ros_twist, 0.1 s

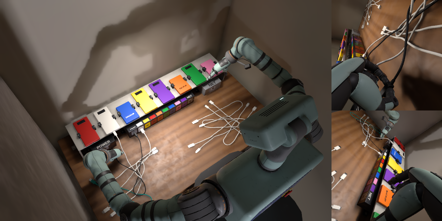R 497 -267 1046, 8 -2 -100, 25 97 0, 61, tips 13 -11 103, 13 89 104, 5 37 62. L 499 328 826, 30 0 -95, 0 100 0, 1, tips 15 -29 90, 16 -49 92, 6 -38 52. Base. Camera -61 446 2074, 44 -32 -84, -56 -83 2

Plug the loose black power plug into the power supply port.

right_twist: {linear: {x: 0.000, y: 0.000, z: 0.000}, angular: {x: 0.00, y: 0.00, z: 0.00}}
right_gripper: {position: 0.060}
right_thumb: {thumb_x: 0.000, thumb_y: 0.000, thumb_z: 0.000}
right_index: {index_x: 0.000, index_y: 0.000, index_z: 0.000}
right_middle: {middle_x: 0.000, middle_y: 0.000, middle_z: 0.000}
left_twist: {linear: {x: 0.000, y: 0.000, z: 0.000}, angular: {x: 0.00, y: 0.00, z: 0.00}}
left_gripper: {position: 0.000}
left_thumb: {thumb_x: 0.000, thumb_y: 0.000, thumb_z: 0.000}
left_index: {index_x: 0.000, index_y: 0.000, index_z: 0.000}
left_middle: {middle_x: 0.000, middle_y: 0.000, middle_z: 0.000}
cmd_vel: {linear: {x: 0.000, y: 0.000}, angular: {z: 0.00}}
